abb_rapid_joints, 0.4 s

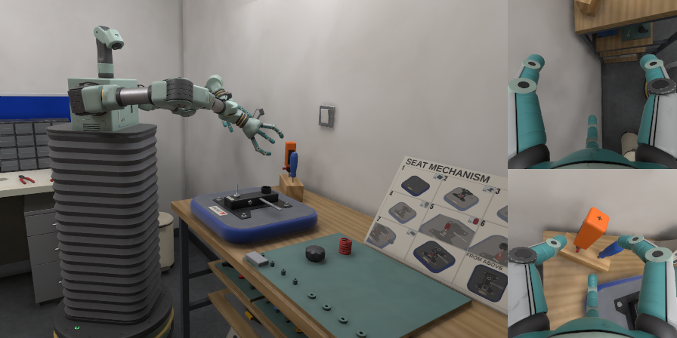R joints 98 9 -110 78 -155 63 -21, 739 17 221, 82 12 -56, 15 -99 0, 85, tips 0 -51 146, 43 25 147, -43 25 147. L joints 62 61 -38 113 -132 103 -108, 536 306 266, 50 -31 -81, -50 -86 1, 142, tips 0 82 147, 71 -41 147, -71 -41 147. Torso joints 414. Base. Camera 768 -1505 479, -7 97 -24, 100 8 3
T_ROB_R: MoveAbsJ [98.1,9.1,-110.2,78.1,-154.8,63.2,-20.7], vmax, fine, tool0;
T_ROB_R: g_MoveTo 84.6;
T_ROB_R: Set_thumb [0.0,-50.6,146.4];
T_ROB_R: Set_index [43.2,25.1,146.5];
T_ROB_R: Set_middle [-43.5,25.3,146.6];
T_ROB_L: MoveAbsJ [62.4,61.0,-37.8,113.4,-132.4,102.7,-108.3], vmax, fine, tool0;
T_ROB_L: g_MoveTo 142.1;
T_ROB_L: Set_thumb [0.0,82.0,146.6];
T_ROB_L: Set_index [71.1,-41.0,146.5];
T_ROB_L: Set_middle [-71.1,-41.0,146.5];
Set_torso [414.3];
Set_base [0.0,0.0,0.0];

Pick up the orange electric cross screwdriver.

T_ROB_R: MoveAbsJ [96.5,8.1,-109.8,73.8,-153.6,60.1,-22.4], vmax, fine, tool0;
T_ROB_R: Set_thumb [0.0,-50.0,146.8];
T_ROB_R: Set_index [44.1,24.8,146.4];
T_ROB_R: Set_middle [-43.5,25.7,146.4];
T_ROB_L: MoveAbsJ [62.4,61.0,-37.8,113.3,-132.4,102.7,-108.4], vmax, fine, tool0;
Set_base [0.0,-0.1,0.0];
